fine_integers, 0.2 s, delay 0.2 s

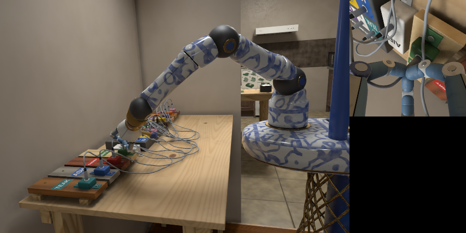R 686 147 86, 57 -51 -65, 36 86 -36, 1, tips 0 -9 133, 5 3 129, -9 5 133. Base. Camera 248 988 395, 25 -94 -23, -97 -24 -6
68563,14738,8609,2790,23399,-6283,58,0,-932,13289,453,284,12899,-878,519,13314,0,0,0

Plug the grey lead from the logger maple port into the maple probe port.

68551,14630,8767,2784,23439,-6303,0,0,145,12604,-117,-54,12437,464,-314,12244,0,2,-1
